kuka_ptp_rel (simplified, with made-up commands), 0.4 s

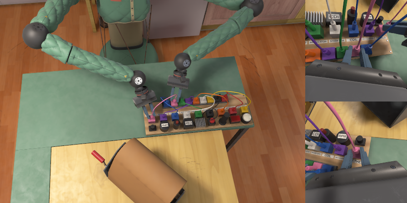R joints 109 21 -117 102 53 -48 82, 875 88 66, 67 27 -69, 36 -93 -1, 23. L joints 99 59 -104 121 52 -52 60, 795 226 66, 67 -23 -70, -31 -95 1, 23. Torso joints 538. Base. Camera 1468 -5 1451, -43 7 -90, 11 99 2

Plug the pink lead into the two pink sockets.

R: PTP_REL {A1 2.16, A2 1.41, A3 0.18, A4 3.30, A5 0.83, A6 -1.22, A7 0.72}
L: PTP_REL {A1 2.24, A2 1.62, A3 -0.32, A4 2.39, A5 1.52, A6 -1.11, A7 -0.20}
